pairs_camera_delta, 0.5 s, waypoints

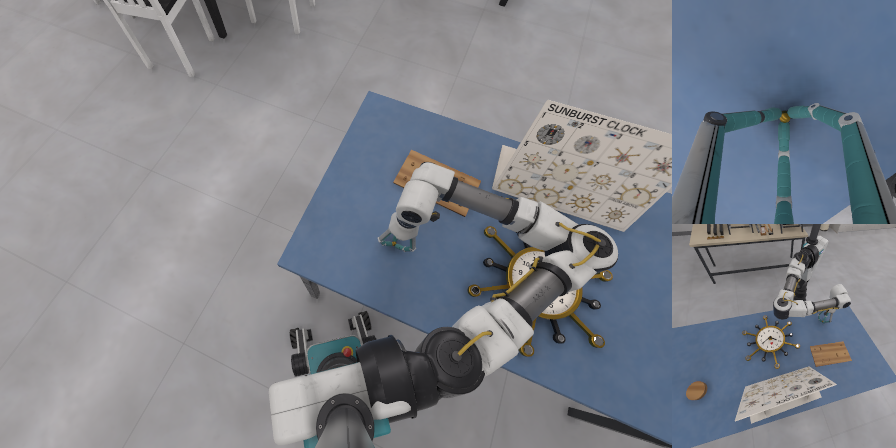R 183 59 966, 0 36 93, -28 89 -34, 9, tips 0 -10 199, 10 6 199, -10 6 199. Base. Camera 1755, 0 -36 -93

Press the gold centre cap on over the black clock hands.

position x=+3 y=-6 z=-20 rotation rx=-0.1 ry=+0.0 rz=+0.0 grip=-9 thumb thumb_x=+0 thumb_y=+10 thumb_z=-4 index index_x=-14 index_y=-9 index_z=-6 middle middle_x=+13 middle_y=-8 middle_z=-6 | base forward=+0 left=+0 turn_left=+0.0
